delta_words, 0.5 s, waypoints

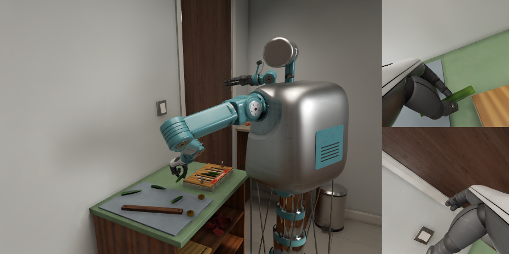R 208 108 1525, -98 3 -17, -16 23 96, 96, tips 15 -12 123, 21 106 124, 4 106 125. L -72 538 1235, 11 94 32, 94 1 -33, 5, tips 15 -32 125, 16 -59 126, 7 -44 68. Base. Camera 615, -1 23 97, 100 4 0

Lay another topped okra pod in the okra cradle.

L right 35 up 4 away 20 cw 35 close 5t500495499i501505499m500500500 B500500500
